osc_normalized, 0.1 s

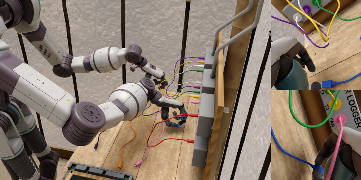R 766 -6 35, 29 -49 -82, 94 29 16, 3, tips 23 40 133, 27 72 136, 9 55 79. L 671 321 47, 8 9 -99, -99 10 -7, 14, tips 24 -34 133, 26 -83 135, 9 -54 93. Base. Camera 572 -1038 872, -1 85 -52, 100 2 0

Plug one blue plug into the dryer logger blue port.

[-0.004, 0.002, 0.013, 0.022, 0.006, 0.005, 1.00, 0.000, 0.000, 0.000, 0.000, 0.000, 0.000, 0.000, 0.000, 0.000, 0.000, 0.000, 0.000, 0.000, 0.000, 0.000, 0.76, 0.000, 0.000, 0.000, 0.000, 0.000, 0.000, 0.000, 0.000, 0.000, 0.000, 0.000, 0.000]
